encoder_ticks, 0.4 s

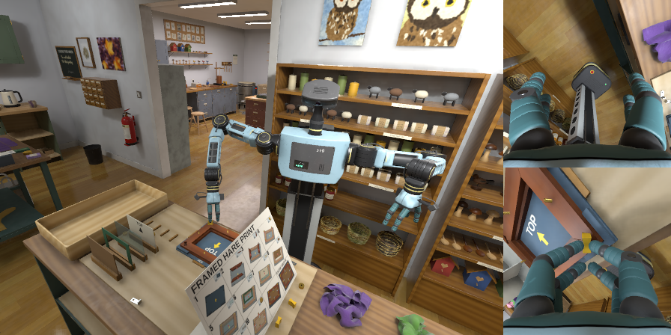R joints 52 113 -90 127 -94 29 -17, 328 -414 60, 38 18 -91, -79 -44 -42, 6, tips 18 -12 130, 19 10 129, -19 8 129, -19 -9 129. L joints 96 99 -82 132 -81 101 -14, 318 369 239, 0 0 -100, 67 -74 0, 112, tips 19 66 131, 19 -66 131, -19 -66 131, -19 66 131. Torso joints 747. Base. Camera 1188 1 787, -87 -24 -42, -28 96 4
2644,3339,1020,3497,981,2374,1856,6,18,-12,130,19,10,129,-19,8,129,-19,-9,129,3144,3175,1112,3550,1125,3197,1887,112,19,66,131,19,-66,131,-19,-66,131,-19,66,131,747,0,0,2048

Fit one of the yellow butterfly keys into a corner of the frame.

2643,3334,1019,3494,976,2372,1862,9,18,-11,131,19,11,131,-19,10,131,-19,-9,131,3144,3175,1112,3550,1124,3197,1887,112,19,66,131,19,-66,131,-19,-66,131,-19,66,131,747,0,0,2048
